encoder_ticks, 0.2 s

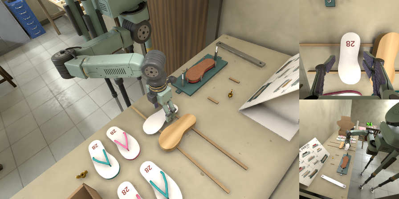R joints 92 95 -81 126 -81 94 -54, 563 -180 40, 0 0 -100, 100 -1 0, 77. Torso joints 618. Base. Camera 917 -437 632, -57 33 -76, 66 74 -17
3094,3130,1126,3486,1132,3115,1431,77,618,0,0,2048

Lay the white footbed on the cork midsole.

3096,3121,1109,3493,1113,3105,1433,77,618,0,0,2048
